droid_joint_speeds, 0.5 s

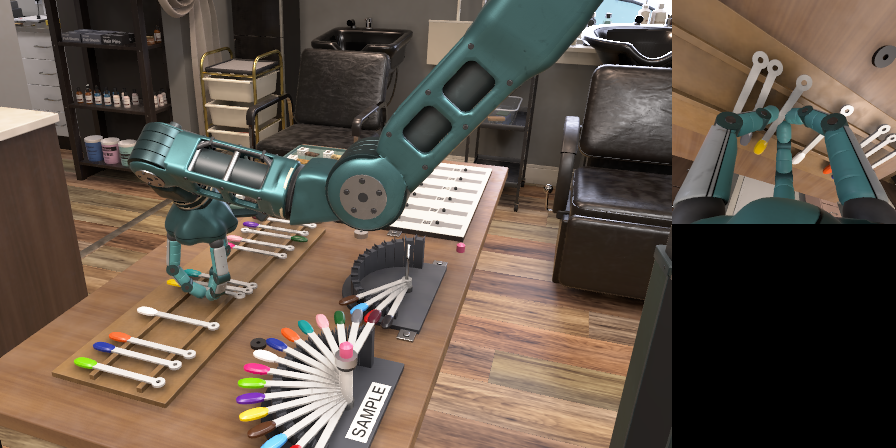R joints 4 31 69 -41 -102 -92, 537 -105 932, 0 0 -100, 17 98 0, 8, tips 0 -16 152, 9 5 150, -9 5 150. Torso joints 790. Base. Camera 208 641 1401, 16 -90 -42, -98 -18 0

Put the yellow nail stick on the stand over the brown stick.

[0.13, -0.69, 1.35, -0.03, 0.02, -0.99, 1.00, 0.000, 0.000, 0.000, 0.000, 0.000, 0.000, 0.000, 0.000, 0.000, 0.000, 0.000, 0.000, 0.000]
